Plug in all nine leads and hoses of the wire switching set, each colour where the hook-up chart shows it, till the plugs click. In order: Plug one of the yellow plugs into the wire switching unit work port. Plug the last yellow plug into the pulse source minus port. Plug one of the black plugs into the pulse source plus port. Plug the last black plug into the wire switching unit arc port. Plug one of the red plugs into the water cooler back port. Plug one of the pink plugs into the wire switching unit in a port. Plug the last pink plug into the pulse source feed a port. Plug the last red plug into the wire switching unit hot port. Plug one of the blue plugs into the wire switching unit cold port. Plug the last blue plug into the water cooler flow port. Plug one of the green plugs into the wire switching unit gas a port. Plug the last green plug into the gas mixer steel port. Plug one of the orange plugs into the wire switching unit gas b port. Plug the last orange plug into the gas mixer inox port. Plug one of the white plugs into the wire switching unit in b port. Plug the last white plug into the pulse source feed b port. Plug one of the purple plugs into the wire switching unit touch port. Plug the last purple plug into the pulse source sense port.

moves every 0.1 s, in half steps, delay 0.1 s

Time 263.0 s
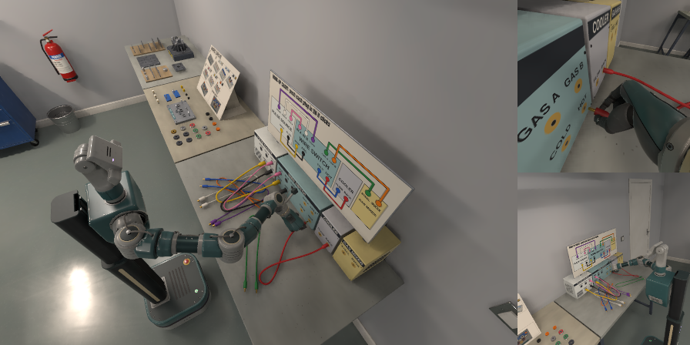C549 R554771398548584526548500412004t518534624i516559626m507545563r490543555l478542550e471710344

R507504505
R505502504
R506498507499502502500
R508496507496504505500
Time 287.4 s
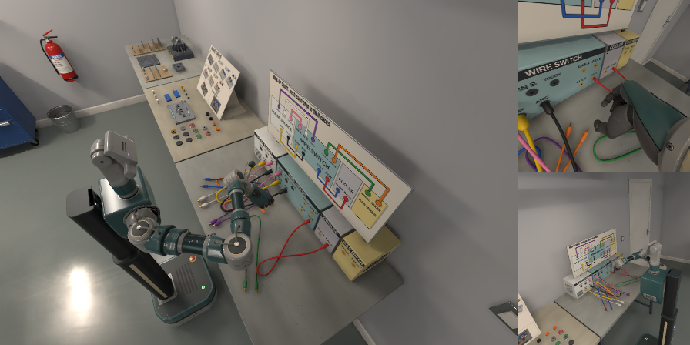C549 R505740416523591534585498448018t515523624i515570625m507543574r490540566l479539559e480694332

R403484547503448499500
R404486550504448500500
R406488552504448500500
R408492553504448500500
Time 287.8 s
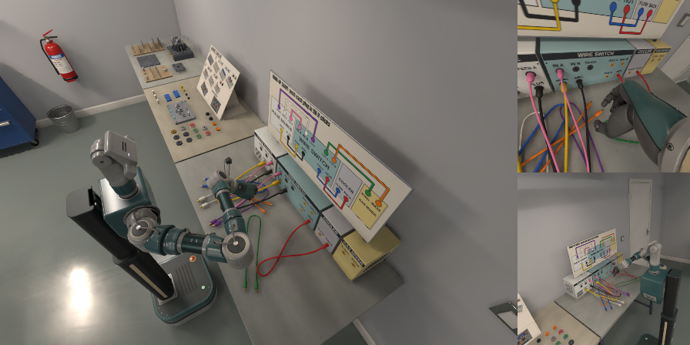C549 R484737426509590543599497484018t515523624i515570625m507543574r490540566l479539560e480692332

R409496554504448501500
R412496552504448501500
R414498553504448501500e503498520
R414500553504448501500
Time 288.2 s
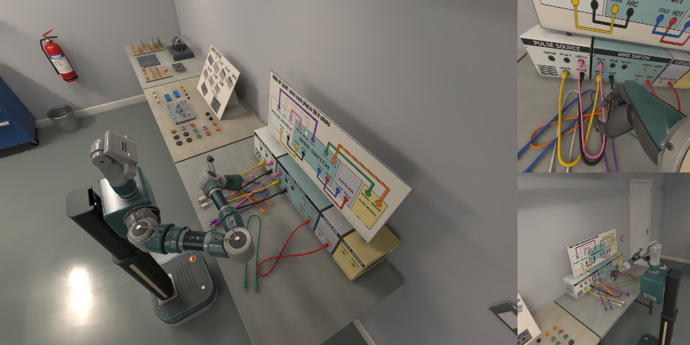C549 R465736438492589545598497521018t515523624i515570625m507543574r490540566l479539560e481693336

R416502552506450502500
R421504551506450502500
R425508551506448502500
R430510551503448503500
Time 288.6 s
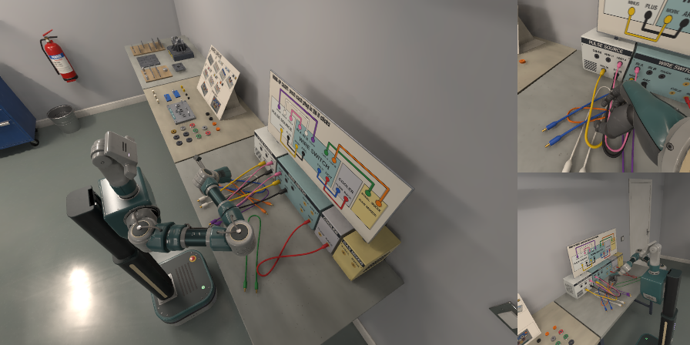C549 R448737448475588541583497556018t515523624i515570625m507543574r490540566l479539560e482693343

R436514546503448503500
R439516543503450503500e501506532
R445518539503450503500e499500532
R450522537503448503500
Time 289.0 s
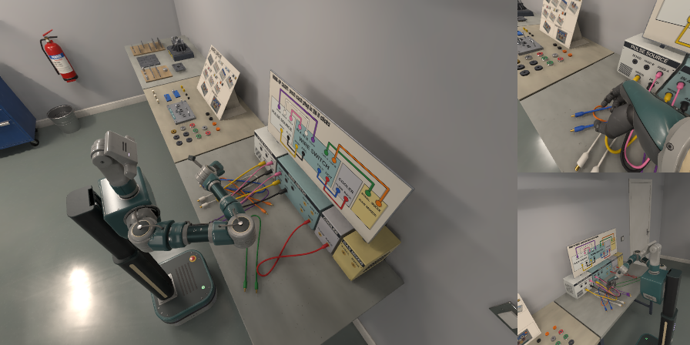C549 R434740458460586531557497582018t515523624i515570625m507543574r490540566l479539560e482695351

R458530533502448505500
R463534531502450505500
R469550527502450505500
R474566522501452503500
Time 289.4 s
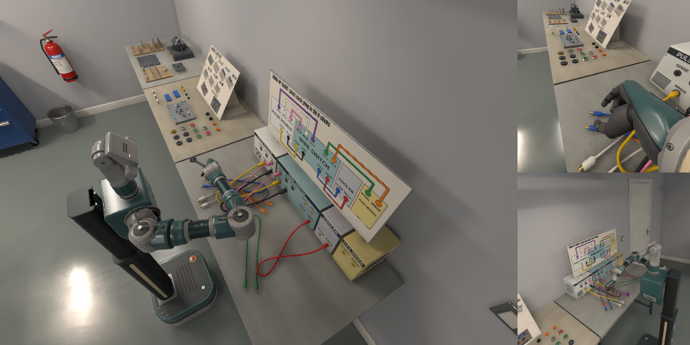C549 R424746464449585514522497598018t515523624i515570625m507543574r490540566l479539560e482696359

R481586516501468503500e494562532
R486600508e492564521
R493590502e494550511
R496566500
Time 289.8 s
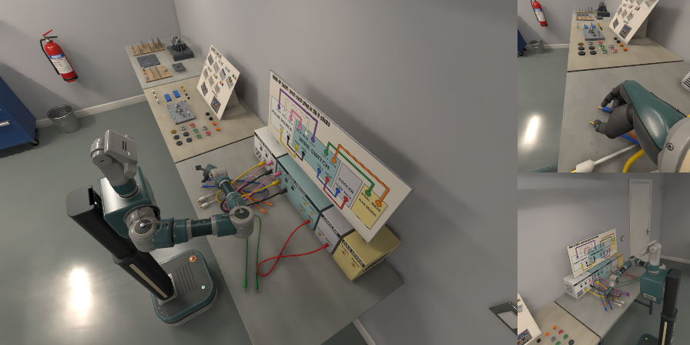C549 R421765466445583504503497600018t515523624i515570625m507543574r490540566l479539560e480708366

R497534501501500498500
R497512501
hold
hold
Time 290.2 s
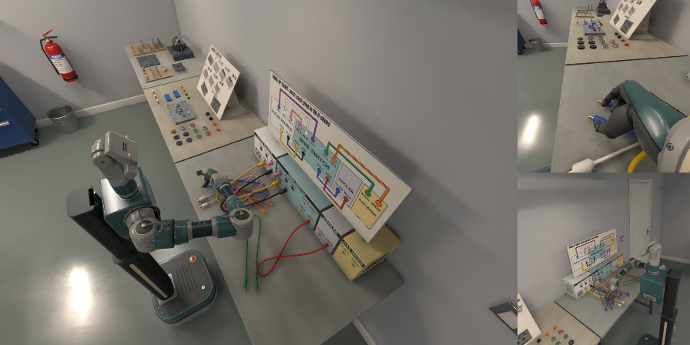C549 R421771466446584504503497600018t515523624i515570625m507543574r490540566l479539560e480713367

hold
hold
hold
R497502501
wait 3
R496512494500508500500i500499500
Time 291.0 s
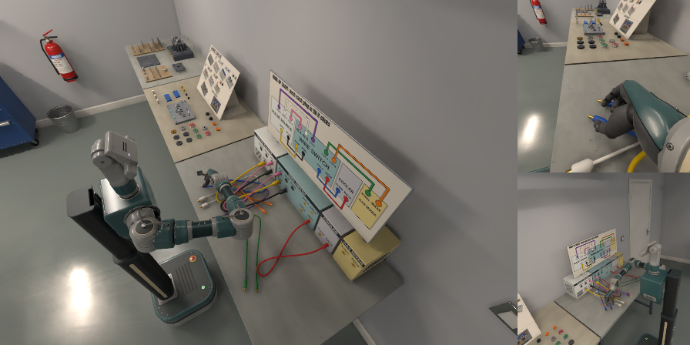C549 R421772466446584504503497600018t515523624i515570625m507543574r490540566l479539560e480713367

R495522492500516500500t501507499i501492498m500500499r500500499l500500499
R494528493500512500500t500501500i500498500m500501500r500501500l500499500
R496532499500506500500t500505499i500495499
R497532501t501514497i502487497m500500498r500501498l500500498
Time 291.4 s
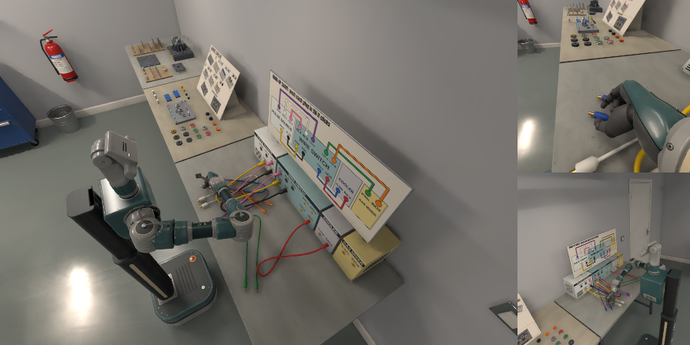C549 R421776465446584509510497599013t515527624i516567625m507544574r490540566l479539559e480714366

R497526501t500500501i500499500m500500501r500500501l500501500
R497514501t500506499i500494499m500500499r500500499l500501499
R496508499t499493502i498508502m500500502r500499501l500500501
Rt498492501i498508501
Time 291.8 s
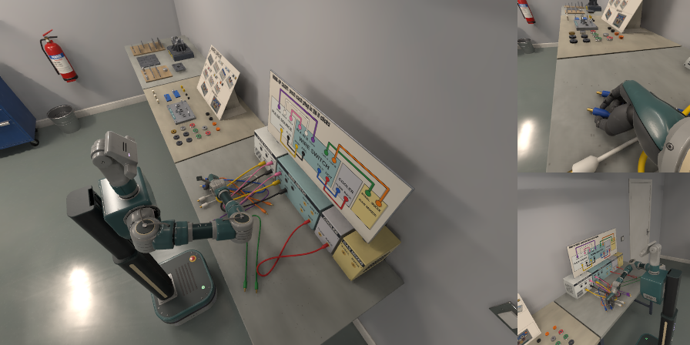C549 R421780465446584509511496599005t517532623i516561624m507544573r490541565l478539559e479718366

Rt498491502i499509502
Rt497490502i499504501
Ri500502500
R496508499t496492501
Rt497503500i500493499
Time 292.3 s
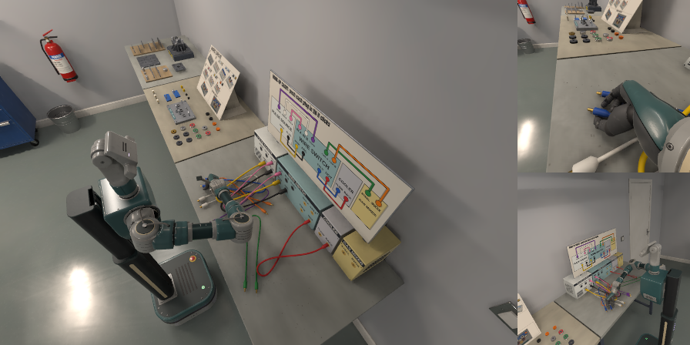C549 R421780465446583509511496599013t517528624i515569626m507544575r490540566l478539559e479718366

Rt497504500i500494500
Ri500495500
Rt498504500i501495500
Rt498504500i501494500
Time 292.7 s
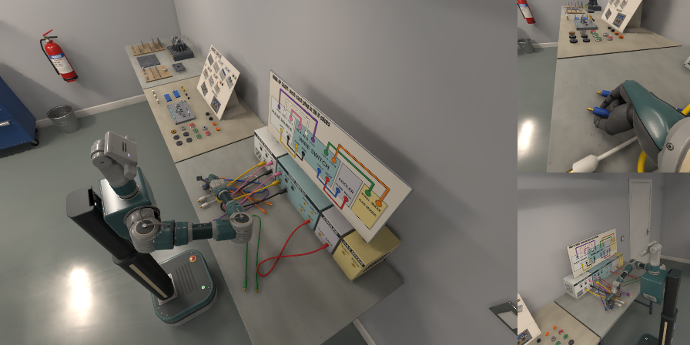C549 R421780465446583509511497599009t518530625i515564626m507544575r490540566l478539559e479718366

Rt497505500
Rt497501499i500499499
Rt498517494i502485494m500500498r500501499l501500499
Rt500531487i505471486m500500497r500500497l501500497
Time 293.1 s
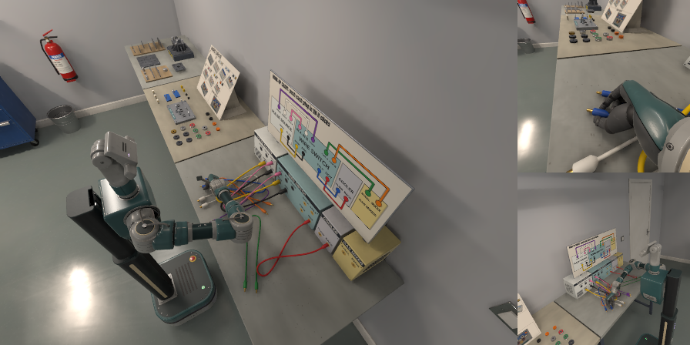C549 R421780465446583509511497599006t518531625i516560625m507544575r490540566l478539559e479718366

Rt502540479i508463479m500500497
Rm500500497r500500497l501500497
Rm500500497r500500497l501501498
R496504500t502538480i508464479m500500497r500500497l500501498
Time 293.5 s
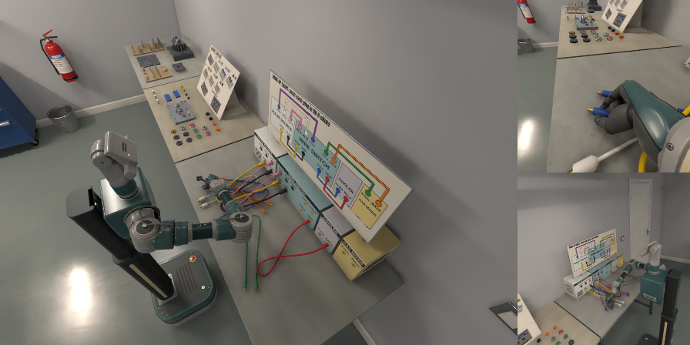C549 R421780465446583509511497599002t518534624i516558625m507544571r490540562l479539556e479718366

R496498500m500500497r500500497l500500498
R496496500m500500497r500500497l500500498
R497496501
Rt501531486i506469484m500500497r499501498l500501498
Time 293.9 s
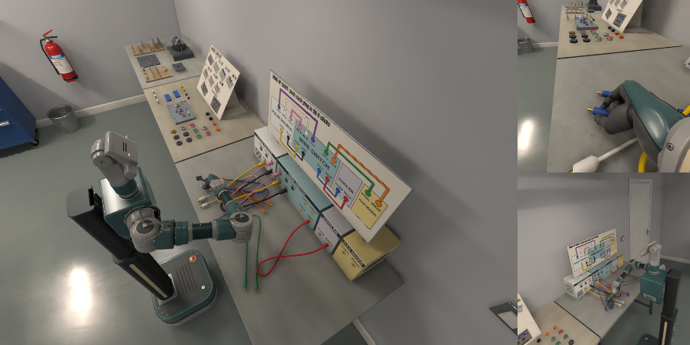C549 R421780465446584509511497599002t518534624i516559625m507544567r491540559l479540553e479718366

Rt500523491i505476489m500500497r499501498l500501498
Rt499517494i503482493
Rm500501497r500501499l500501499
R499482502501502509500r500502499
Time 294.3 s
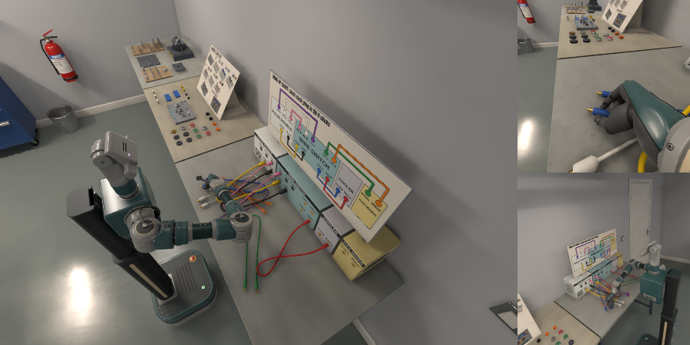C549 R421780465446584509511497599003t518533624i516559625m507544564r490541556l478541551e479718366

R502462507501508520500
R505446510501510530500
R504438512500510539500
R503438514499510542500
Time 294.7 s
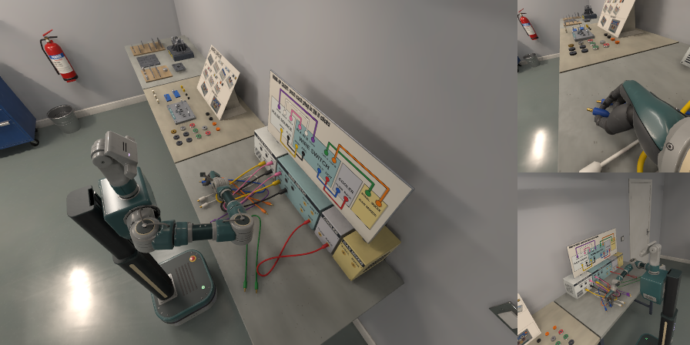C549 R422771467433573513517498599004t517533624i516559625m507545562r490542556l478542551e480716364

R501442513498506544500
R500440513498504544500r500501500
R497436514500504545500
R497430514502504546500t501522492i504479491m500500501
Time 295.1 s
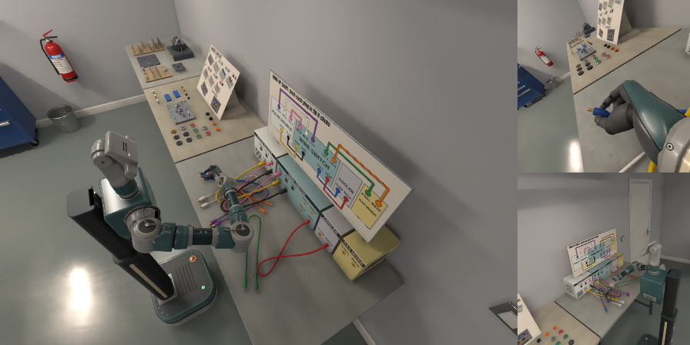C549 R422757470414549516521505598004t517533624i516559625m507545562r490543556l478542551e478725359

R497426514502506546500t502526489i505475488
R504418512505508544500t503530487i506471485e489526496
R513410511505508544500t503533484i506468482
R528404511505508543500t504536482i508465480
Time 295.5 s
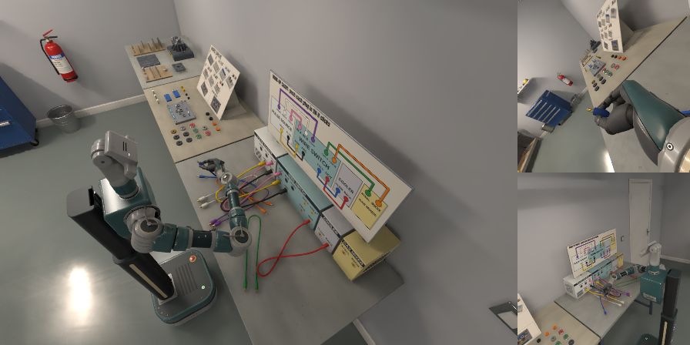C549 R422739472404518521523510597003t517533624i516558625m507545563r490543556l478542551e476733358

R540404508505508538500t504538480i508464478
R552404503506506534500
R556406498507504533500
R560408493506504530500e502496494
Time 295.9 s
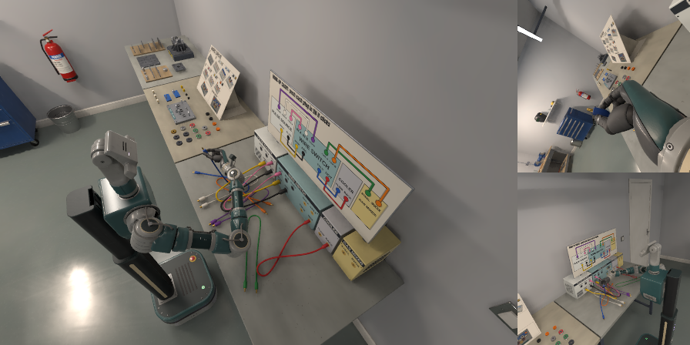C549 R432718473404491526525512596003t517534624i516559625m507545563r490543556l478542551e474736357

R564408490507506528500e505490493
R564408488507506526500e505490493
R561410486507506528500e505490493
R556406487507506526500e507484498
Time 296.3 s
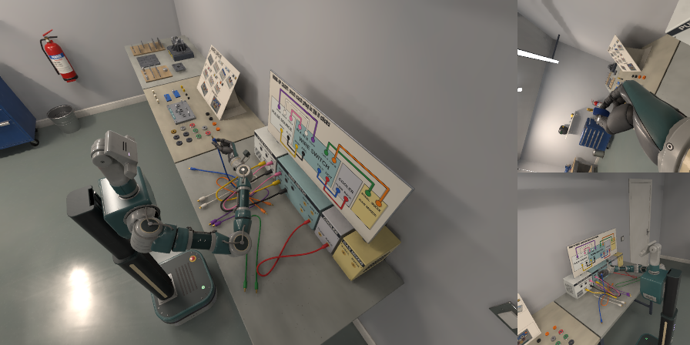C549 R447698471409470529526513596003t517534624i516559625m507545563r490543556l478542551e475734356

R554404488506506524500
R548398490505504521500
R541396494502504518500
R532392499502504511500
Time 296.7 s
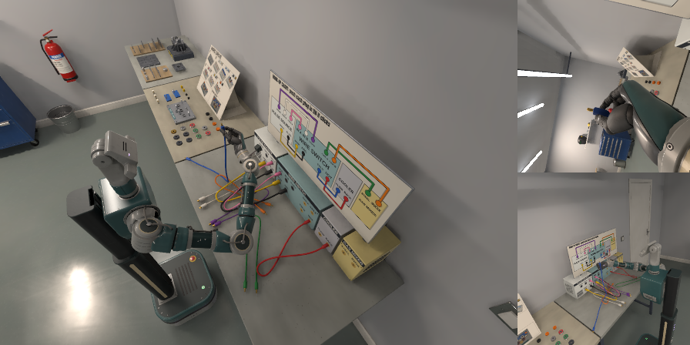C549 R459676468417454530527513595003t517534624i516559625m507545563r490543556l478542551e477729356

R526388504502504507500e516432515
R519386507e515422518
R513384511501504498500e511416523
R508384514500504496500e505412526
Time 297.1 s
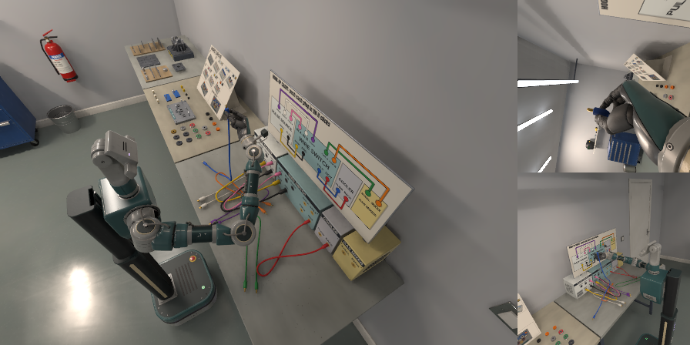C549 R465652469419450532529514595003t517534624i516559625m507545563r490543556l478542551e481715359

R504382512500506494500
R501382509502506494500
R500382504502508494500
R500384496502510494500
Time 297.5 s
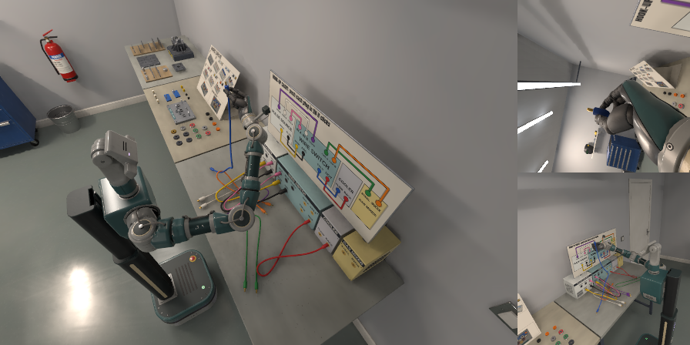C549 R467628471419453534533512594003t517534624i516559625m507545563r490543556l478542551e481696364

R499384485504510495500e485416501
R499388470504512495500
R501392458504514495500t505537480
R507400441506516496500
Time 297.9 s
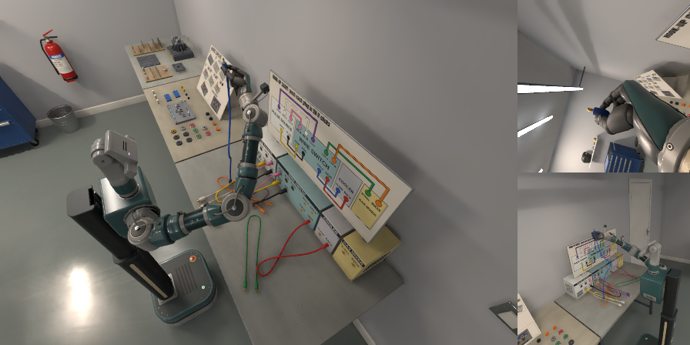C549 R467604467420456539540508591003t517534624i516559625m507545563r490543556l478542551e478678365

R511408430507516494500
R516420418507518494500
R520428412504518495500
R523440404504518495500
